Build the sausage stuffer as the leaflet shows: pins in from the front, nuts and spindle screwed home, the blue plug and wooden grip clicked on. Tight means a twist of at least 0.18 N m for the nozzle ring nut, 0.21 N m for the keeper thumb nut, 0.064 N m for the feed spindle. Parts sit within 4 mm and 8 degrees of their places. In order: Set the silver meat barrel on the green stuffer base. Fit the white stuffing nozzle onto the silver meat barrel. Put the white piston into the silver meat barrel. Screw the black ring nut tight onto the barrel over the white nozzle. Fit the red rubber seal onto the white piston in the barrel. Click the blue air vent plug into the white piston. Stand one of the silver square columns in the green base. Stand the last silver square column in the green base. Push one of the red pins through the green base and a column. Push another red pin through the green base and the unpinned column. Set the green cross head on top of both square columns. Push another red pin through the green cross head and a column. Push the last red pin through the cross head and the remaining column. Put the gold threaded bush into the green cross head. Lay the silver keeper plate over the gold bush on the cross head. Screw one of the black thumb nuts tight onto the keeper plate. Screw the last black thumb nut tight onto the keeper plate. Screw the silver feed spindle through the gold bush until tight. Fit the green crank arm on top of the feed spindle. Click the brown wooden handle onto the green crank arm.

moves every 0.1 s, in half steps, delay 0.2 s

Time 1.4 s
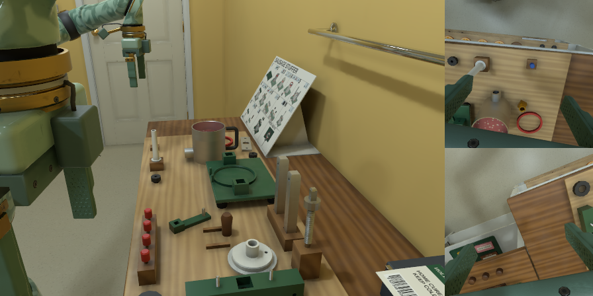C523 R467548306501600500499500600110e402519286 L437558512501600500499500600110e376519548

hold
B502502502
B506508508
R500500503 B511515515
B516522521
B519526526
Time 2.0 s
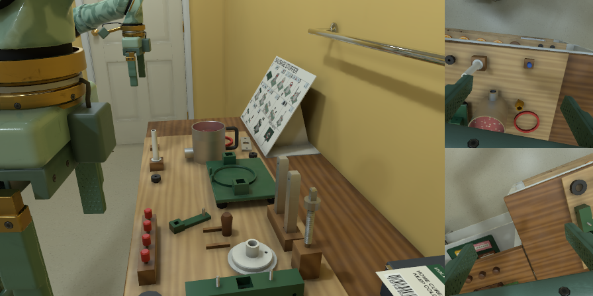C523 R472549312501600501497499600110e408519291 L437558517501600500496500600110e375519552

L499498502 B521528528
L497498500 B521528527
B519525524
R498498499 B515520520
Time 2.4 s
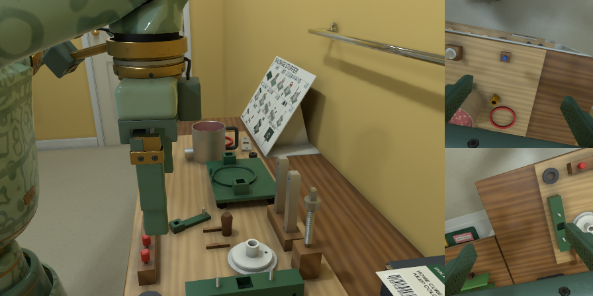C523 R488549335500600500489500599110e426519309 L437558537501600500488500599110e372519566

B510514514
hold
hold
hold
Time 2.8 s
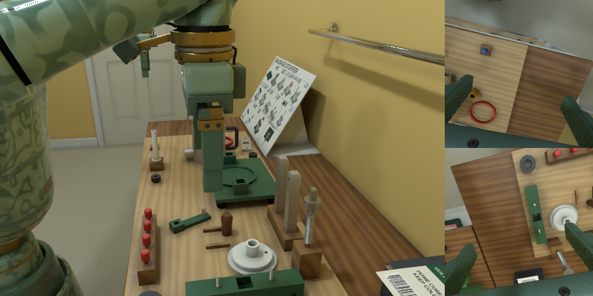C523 R496548348500600500484500599110e434519318 L436558547501600500484500599110e370519573

hold
hold
hold
hold
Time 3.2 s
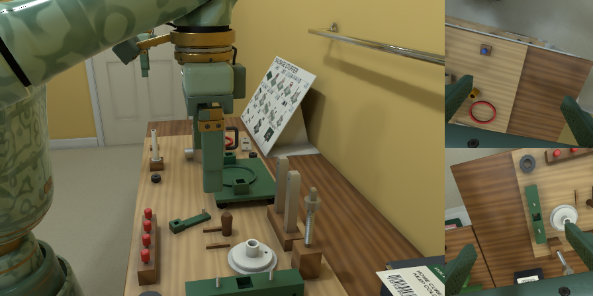C523 R496548348500600500484500599110e434519319 L436558547501600500484500599110e370519574

L516504487
L534512474e538486495
L561522454e570480487
L580530436e593474477
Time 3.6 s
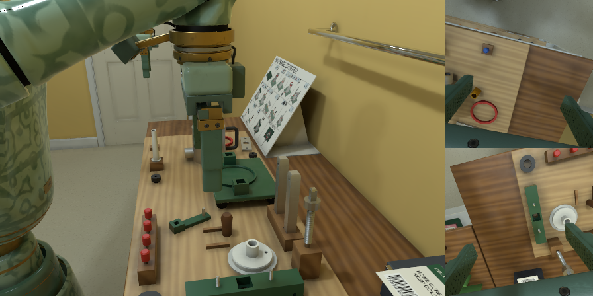C523 R496548348501600500484500599110e434519319 L440559544501600500484500599110e374518573

L592532428
L593534426
L593534426
L594534425
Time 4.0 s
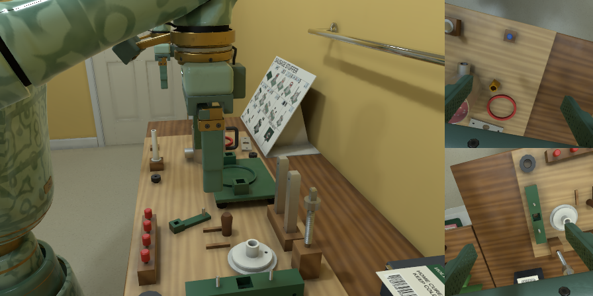C523 R496548348500600500484500599110e434519319 L458566529500600500484500599110e396512566

L594534425
L593534426
L584534431
L571536444
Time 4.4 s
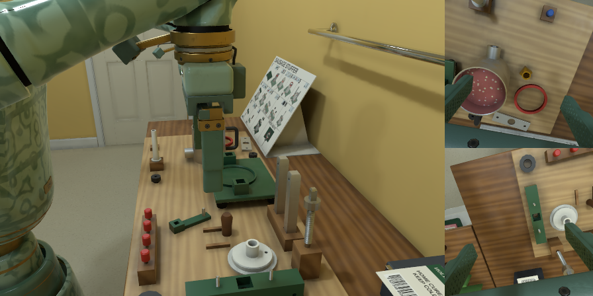C523 R496548348500600500484500599110e434519319 L479574513500600500484500599110e418512552

L547534464
L524534480
L509526492
L501516498
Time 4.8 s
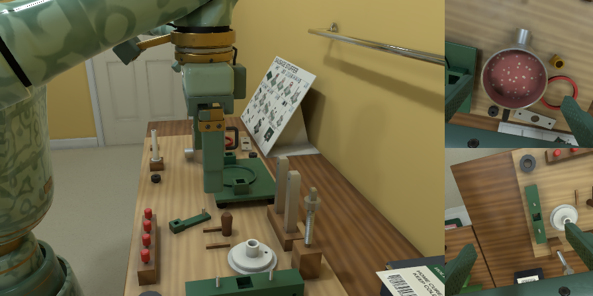C523 R496549347500600500484500599110e434519319 L489582504500600500484500599110e428517542

L500508500
hold
hold
hold
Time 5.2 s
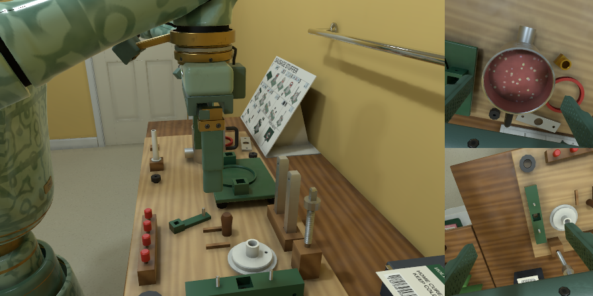C523 R496548348500600500484500599110e434519319 L490584504501600500484500599110e428518542

hold
hold
L497498500
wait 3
L500518500
L503536500500502500500
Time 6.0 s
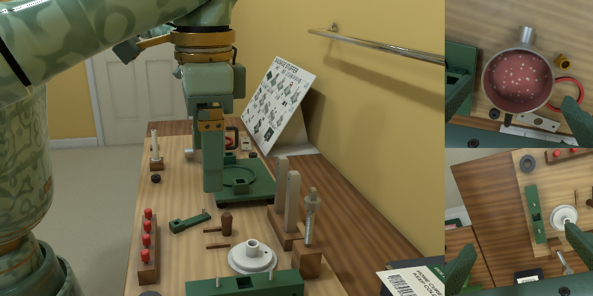C523 R496548348500600500484500599110e434519319 L490584504501600500485500599110e428518542

L501542498
L500538500
L497534500
L498530499
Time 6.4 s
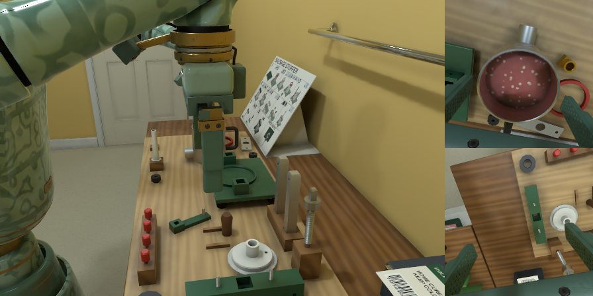C523 R496549348500600500484500599110e434519319 L490592504501600500485500599110e429523542

L500524500
L500514500
L499506502
hold
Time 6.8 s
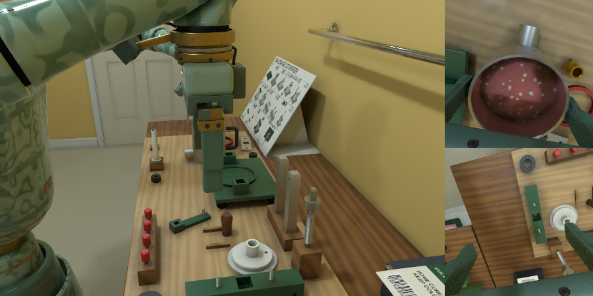C523 R496549348500600500484500599110e434519319 L490598504501600500485501599110e430526542

hold
L498498499500500500460
L498498499500500500460
L500498500500500500460
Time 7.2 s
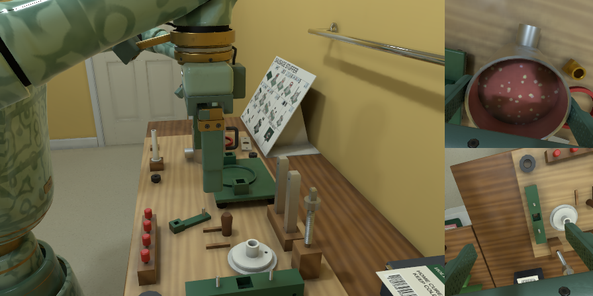C523 R496548348500600500484500599110e434519319 L490598504501600500485501599110e430526542

L500498500500500500490
L500496500500500500490
L500486500500500500490
L500474500
L498464499
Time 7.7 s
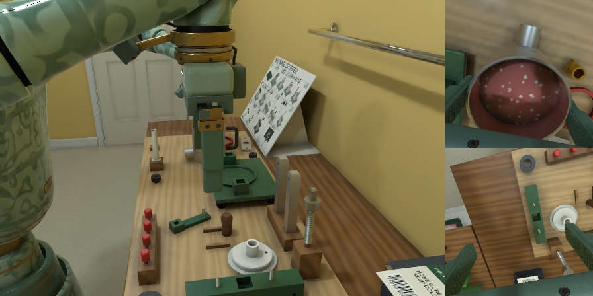C523 R496549348500600500484500599110e434519319 L490598504500600500485500599104e430526542

L497462497
L498462499
L500472500
hold
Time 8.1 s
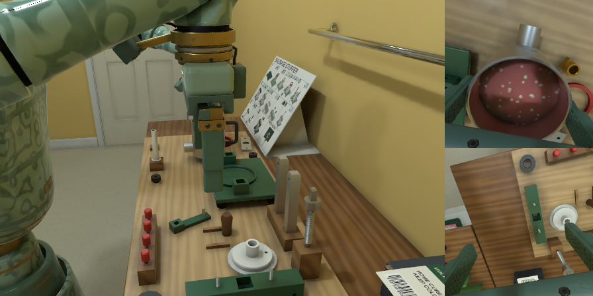C523 R496548348500600500484500599110e434519319 L490592504500600500485500599104e429523542

L497492500
hold
hold
L498482499
L498470499
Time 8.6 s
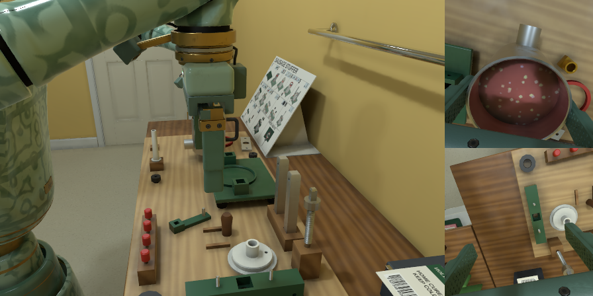C523 R496549348500600500484500599110e434519319 L490591504501600500485500599104e429522542

L499456494
L503448487
L511454470e510472475
L517468454e520480462
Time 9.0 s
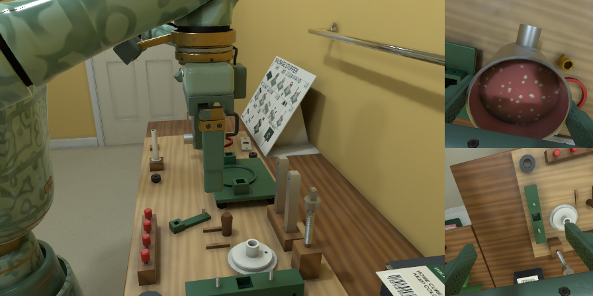C523 R496548348500600500484500599110e434519319 L491584503500600500485500599104e429519541

L523480439e527490450
L528488430e533498440
L529492423e534504432
L529494420e534508427
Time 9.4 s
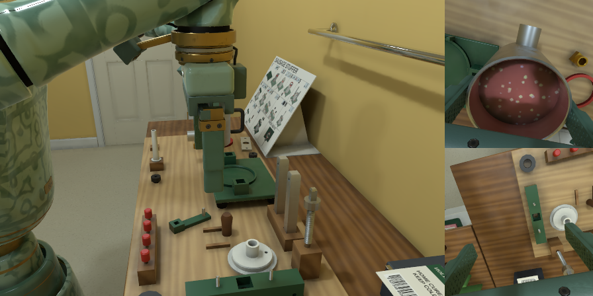C523 R496549348500600500484500599110e434519319 L495580492500600500485500599104e433516534

L530492421e529508423
L529492423e524508419
L529492423e521512414
L529494426e517518409
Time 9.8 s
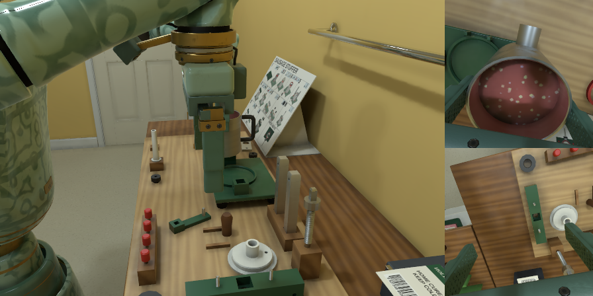C523 R496549348500600500484500599110e434519319 L502580473500600500485500599104e441519513

L526500436e511522414
L519506448e505530430
L511512468
L504518485
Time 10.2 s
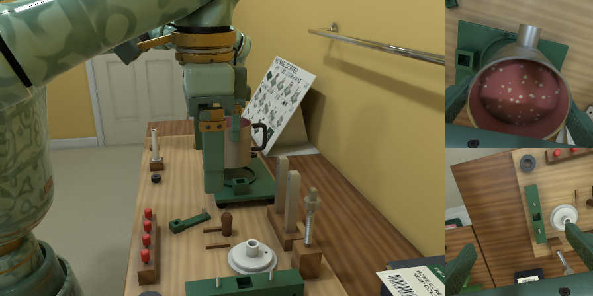C523 R496549347500600500484500599110e434519319 L507581460500600499485501599104e444522499

L501516496
L498510499
L496502502
hold
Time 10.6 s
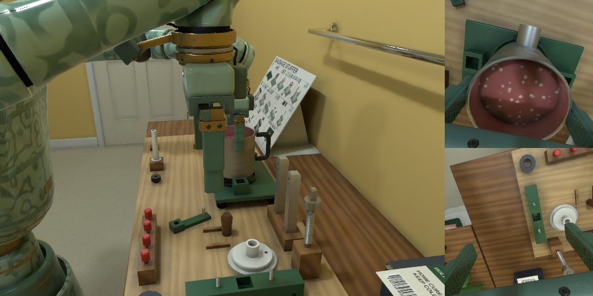C523 R496549348500600500484500599110e434519319 L509586457501600499485501599104e444528491

hold
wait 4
L497490500
hold
hold
